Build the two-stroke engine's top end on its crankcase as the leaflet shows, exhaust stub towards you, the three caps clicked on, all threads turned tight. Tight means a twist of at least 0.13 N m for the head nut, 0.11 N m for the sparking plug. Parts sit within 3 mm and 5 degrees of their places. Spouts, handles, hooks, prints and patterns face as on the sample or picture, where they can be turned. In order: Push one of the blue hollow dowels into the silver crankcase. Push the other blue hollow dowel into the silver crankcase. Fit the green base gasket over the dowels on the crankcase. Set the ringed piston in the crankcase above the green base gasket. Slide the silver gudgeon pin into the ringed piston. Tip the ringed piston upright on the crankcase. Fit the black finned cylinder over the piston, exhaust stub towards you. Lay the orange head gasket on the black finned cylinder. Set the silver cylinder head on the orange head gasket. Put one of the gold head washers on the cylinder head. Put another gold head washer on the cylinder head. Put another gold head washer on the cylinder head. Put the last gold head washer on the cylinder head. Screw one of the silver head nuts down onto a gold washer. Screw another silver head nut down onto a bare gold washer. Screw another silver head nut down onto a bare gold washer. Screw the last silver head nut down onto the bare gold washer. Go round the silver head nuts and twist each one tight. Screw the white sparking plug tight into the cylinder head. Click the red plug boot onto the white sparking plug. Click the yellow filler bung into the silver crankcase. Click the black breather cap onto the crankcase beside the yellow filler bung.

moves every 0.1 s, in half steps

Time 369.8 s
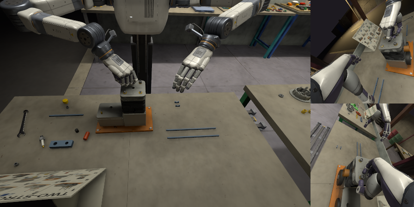C546 R473602375500600500595500469010t517529607i518565607m506543574r490540566l479539560e374549411 L534588364489598487564518575096t515519619i521388621m504388622r488387618l472389598e615529443

hold
R500500502500498500500
hold
hold
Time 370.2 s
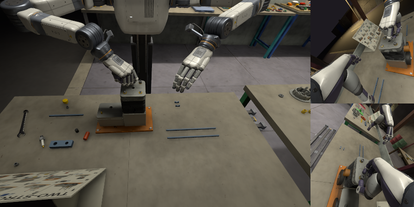C546 R473602375500600500597500474010t517529607i518565607m506543574r490540566l479539560e374549410 L534588364489598487564518575096t515519619i521388621m504388622r488387618l472389598e615529443

Rt500505500i500496501
hold
Ri500495500
Rt500499500i501494500
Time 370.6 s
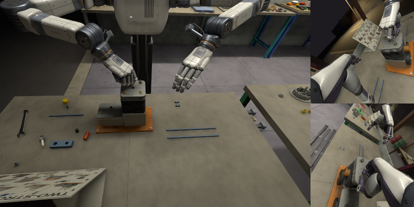C546 R473602375500600500597500474003t517533607i518561608m506543574r490540566l479539560e374549410 L534588364489598487564518575096t515519619i521388621m504388622r488387618l472389598e615529443

Rt500497499i501494499
Ri501494500
Rt501503498i501496497l500500499
Rt501513495i502490493m500500498r500500498l500500498
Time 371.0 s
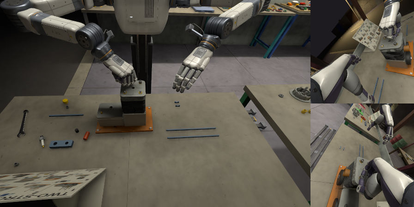C546 R474602375500600500597500474002t518533606i519556608m506543574r490540566l479539559e374549410 L534588364488598487564518575096t515519619i521388621m504388622r488387618l472389598e615529443

Rt502520490i503483487m500500497r500500497l500500497
Rt502521488i504481486m500500497r500500497l501500497
R500500500t503522487i505479485m500500497r500500497
Rm500500497r500500497l501501497
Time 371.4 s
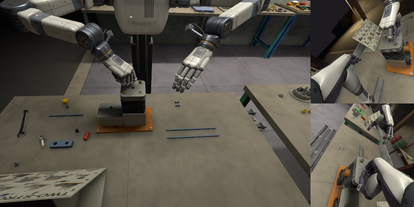C546 R473602375500600500597500474001t517534606i518557608m506543570r490540562l479539556e374549410 L534588364489598487564518575096t515519619i521388621m504388622r488387618l472389598e615529443

Rm500500497r500500497
Ri505478484m500500497r500500497l500500498
Rm500500497r500501497l500500498
R500502500500510500500
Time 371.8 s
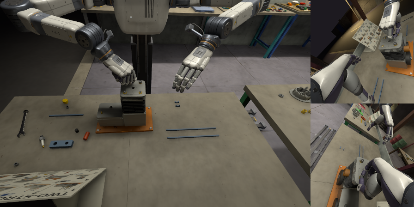C546 R473602375501600500596499473001t518534606i519557609m506544566r491541558l479540553e374549410 L534588364489598487564518575096t515519619i521388621m504388622r488387618l472389598e615529443

R498504500500532502500m500500497r499501498l500501498e493488503
R498504500500550502500
R498504502502558500500
R498504502502558500500m500502499r500501499l500501499
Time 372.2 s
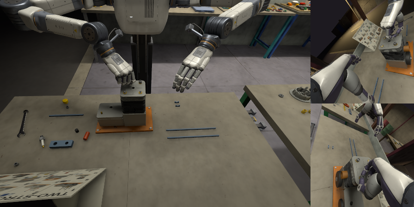C546 R473602375500600500581500442001t517535606i519557609m506544563r490541557l479541551e373548411 L534588364489598487564518575096t515519619i521388621m504388622r488387618l472389598e615529443

R498504502500558500500
R498502502500558500500
R498502502500560500500r500502499
R498502500500548500500
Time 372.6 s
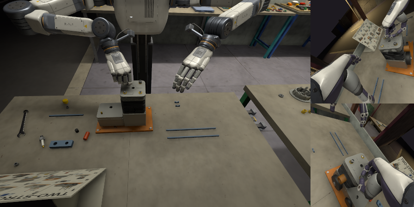C546 R473602375501600499552499414002t516534606i519557609m506545563r490543556l478541551e376551409 L534588364489598487564518575096t515519619i521388621m504388622r488387618l472389598e615529443

R498502500500526500500
hold
R498502500502502502500
hold
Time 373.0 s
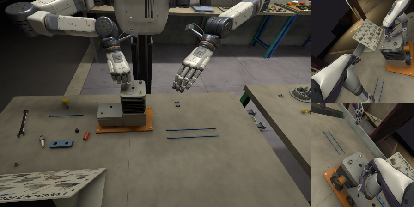C546 R473602375500600499546499411001t517534607i519557609m506545563r490543556l478541551e378552408 L534588364489598487564518575096t515519619i521388621m504388622r488387618l472389598e615529443

hold
Rt502513493i502487492
Rt500501499i500498499
Rt499498500i499502500
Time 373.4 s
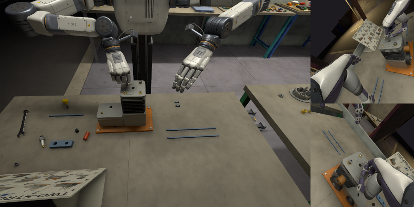C546 R473602375500600499545499411002t517534606i520557609m506545563r490543556l478541551e378552408 L534588364489598487564518575096t515519619i521388621m504388622r488387618l472389598e615529443

Rt499496500i498504500
Rt500493500i499509499m500499502r500499502l500499501
Ri499508499m500498506r500498504l500499503
Rt501499500i499504499m500498507r500496505l501498506
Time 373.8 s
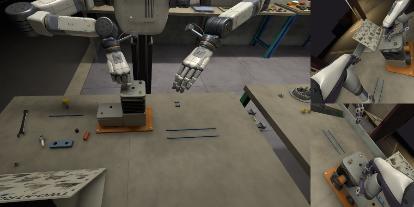C546 R472602375500600500545500411012t517527606i518566608m506544567r490542558l478540553e378552408 L534588364489598487564518575096t515519619i521388621m504388622r488387618l472389598e615529443

Rm500499507r500499506
Ri500499500m500500505r500500504l500500503
Rt500501500m500501504r500501503l500500503
Rr500500502l500500502
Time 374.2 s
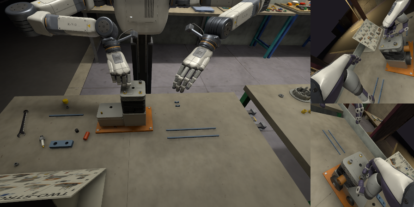C546 R473602375500600500545500411010t517529606i518565608m506543573r490541563l478539558e378552408 L534588364489598487564518575096t515519619i521388621m504388622r488387618l472389598e615529443

Rm500500501r500500502
Rl500500501
R502500500500482500500
R502502500500444500500e474482518
R502502498500418500500r500499501e472464517
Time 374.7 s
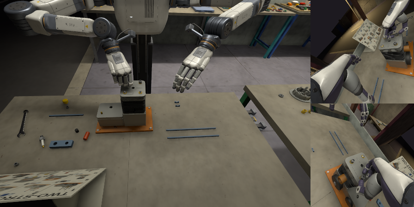C546 R473602375500600500554500416010t517529606i518565608m506543574r490541565l478539559e376551409 L534588364488598487564518575096t515519619i521388621m504388622r488387618l472389598e615529443

R500500498500414498500
R502498498500418498500
R502498498500420500500
R504500499500420500500
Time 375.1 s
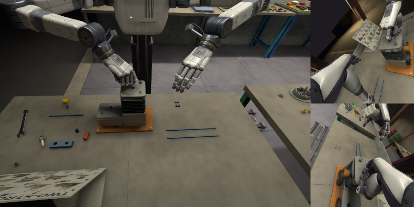C546 R473602375500600500595500469010t517529606i518565608m506543574r490540566l478539559e374546410 L534588364489598487564518575096t515519619i521388621m504388622r488387618l472389598e615529443

R504500499500428498500
R502500500500456498500
hold
R500500502500496500500
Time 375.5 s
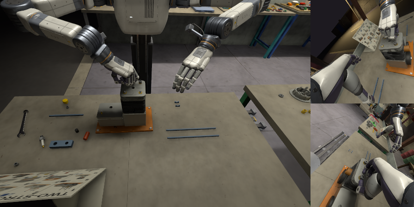C546 R474602375500600500600500502010t517529606i518565608m506543574r490540566l478539559e377548408 L534588364489598487564517575096t515519619i521388621m504388622r488387618l472389598e615529443

hold
hold
Rt500505500i500495500
hold
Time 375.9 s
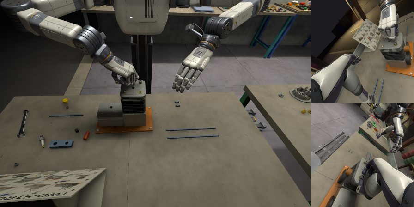C546 R474602375500600500600500503006t517532607i518563608m506543574r490540566l478539559e377548408 L534588364489598487564518575096t515519619i521388621m504388622r488387618l472389598e615529443

Ri500495500
Rt500497500i500495500
Ri500495500
Ri501495500
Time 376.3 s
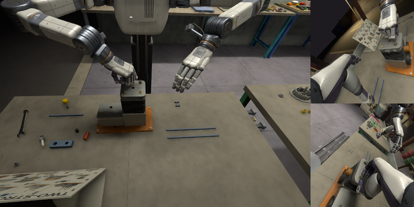C546 R474602375501600500600499503005t517530607i518557608m506543574r490540566l478539559e377548408 L534588364489598487564518575096t515519619i521388621m504388622r488387618l472389598e615529443

Rt500500499i500499499
Rt501507497i501495496m500500499r500501498l501500499
Rt502515494i503488492m500500497r500500497l501500497
Rt502520489i504482487r500500497
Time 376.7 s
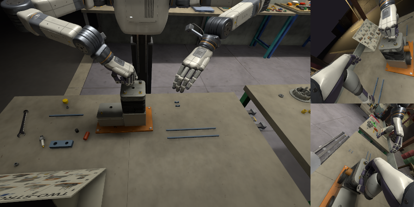C546 R474602375500600500600500503002t518533606i519556607m506543573r490540565l479539558e377548408 L534588364489598487564518575096t515519619i521388621m504388622r488387618l472389598e615529443

Rt503520489i505481486m500500497r500500497l501500497
Rt503521488i505479485m500500497r500500497
Rt503521487i505478484m500500497r500500497l500500498
Rm500500497r500500497l500500498
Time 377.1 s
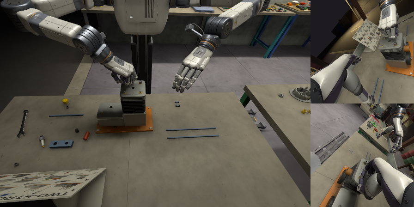C546 R474602375501600500600499503001t518534606i519556608m506543568r491540560l479539555e377548408 L534588364489598487564518575096t515519619i521388621m504388622r488387618l472389598e615529443

Rm500500497l500500498
R500502500500506500500m500500497r500501497l500501498
R498502500500526500500
R498502500500546502500m500501498l500501499
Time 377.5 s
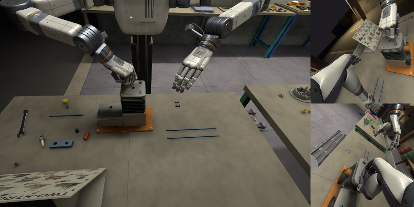C546 R474602375501600500600499496001t517534606i519556608m506543565r491541558l479540552e376547408 L534588364489598487564518575096t515519619i521388621m504388622r488387618l472389598e615529443

R498502500500556502500m500501498r499501499l500501499
R496502499500558500500
R496504499500560500500
R496504499500560500500m500501499r500501499l500501499
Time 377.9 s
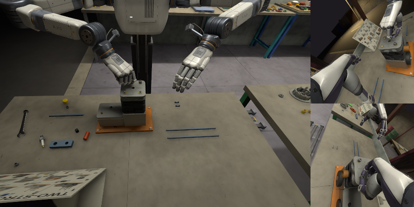C546 R473602375500600500587499451001t515534607i519557609m506545563r490541557l478541551e373546410 L534588364488598487564518575096t515519619i521388621m504388622r488387618l472389598e615529443

R496504499502558500500
R496504499502552500500
R498504500500534502500
hold
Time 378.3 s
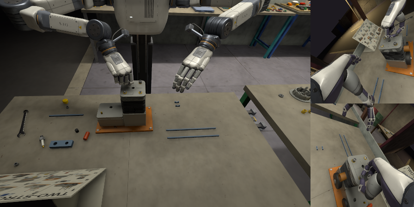C546 R473602375500600500569500428002t515534607i519556609m506545562r490542556l478542551e374547410 L534588364489598487564518575096t515519619i521388621m504388622r488387618l472389598e615529443

hold
Rt506521487i505479484r500501500
Rt503510494i502489493
Rt500499500i501500500r500499500
Rt500497500i500502500r500499500
Rt500495501i500505500
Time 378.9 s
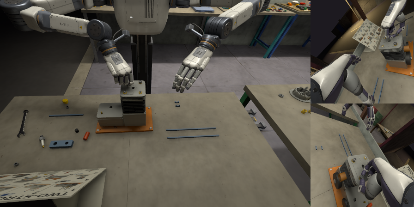C546 R473602375500600500569500427003t514533607i519557609m506545562r490542556l478542551e374548410 L534588364489598487564518575096t515519619i521388621m504388622r488387618l472389598e615529443

Rt501492501i499509499m500499503r500499502l500499502
Rt502496499i499509499m500499506r500499503l500499503
Rt502500499r500499507l501498506
Ri499500500m500500506l500499504
